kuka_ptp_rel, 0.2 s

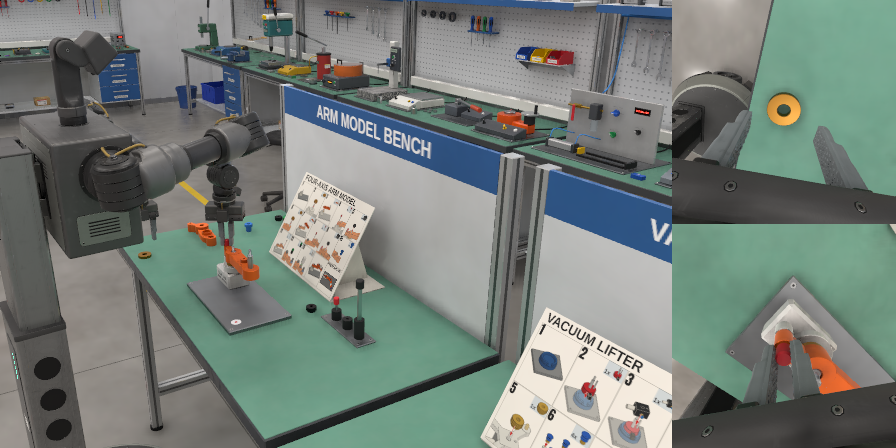R joints 97 -14 -113 84 -66 10 -44, 457 76 136, 0 0 -100, 79 -61 0, 15. L joints 88 70 -123 131 -63 -22 55, 305 415 65, 0 0 -100, 100 0 0, 66. Torso joints 790. Base. Camera -312 -1655 907, 52 77 -36, 83 -56 0

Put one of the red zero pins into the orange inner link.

R: PTP_REL {A1 -0.14, A2 0.03, A3 -0.08, A4 -0.02, A5 0.07, A6 -0.12, A7 -0.05}
R: GRIP(0.1)
L: PTP_REL {A1 0.02, A2 -0.05, A3 0.00, A4 0.03, A5 -0.04, A6 -0.01, A7 0.09}
